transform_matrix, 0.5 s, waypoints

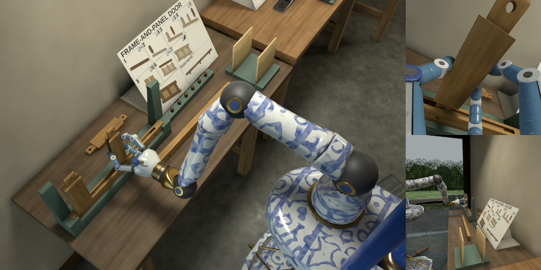R 686 234 181, 100 7 0, 7 -100 1, 44, tips 0 -37 146, 21 17 144, -20 17 144. Base. Camera 57 621 1242, 35 -45 -82, -79 -61 0
matrix: -0.004 0.072 0.997 0.686 0.006 -0.997 0.072 0.234 1.000 0.007 0.003 0.181; gripper: 0.044; thumb: 0.000 -0.037 0.146; index: 0.021 0.017 0.144; middle: -0.020 0.017 0.144
base: 0.000 0.000 0.000

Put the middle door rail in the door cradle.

matrix: -0.004 0.073 0.997 0.686 0.006 -0.997 0.073 0.234 1.000 0.006 0.004 0.156; gripper: 0.030; thumb: 0.000 -0.021 0.142; index: 0.015 0.007 0.141; middle: -0.014 0.008 0.141
